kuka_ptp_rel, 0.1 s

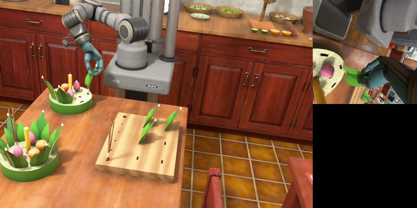R joints 128 86 103 137 -44 72 -139, 314 -105 125, 73 14 -66, -49 78 -38, 2, tips 12 30 104, 17 45 105, 4 44 105. Torso joints 512. Camera 1451 230 678, -87 -6 -49, -12 99 9

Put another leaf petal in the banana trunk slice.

PTP_REL {A1 -0.16, A2 0.03, A3 -0.05, A4 -0.15, A5 0.08, A6 0.19, A7 -0.16}
GRIP(0.0)
